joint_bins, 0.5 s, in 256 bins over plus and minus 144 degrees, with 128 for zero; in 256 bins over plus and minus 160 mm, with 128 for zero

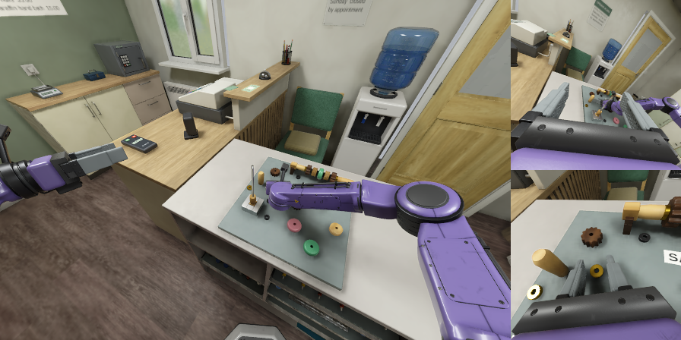R joints 96 19 60 90 14 66 85, 664 -55 39, 82 1 -58, 1 -100 0, 39. L joints 144 122 68 130 106 59 -25, 434 351 364, 77 -62 -11, -57 -76 32, 94. Torso joints 745. Base. Camera 134 5 606, 73 5 -68, 6 -100 0

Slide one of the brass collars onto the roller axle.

128 128 128 128 128 128 128 3 128 128 128 128 128 128 128 255 128 128 128 128
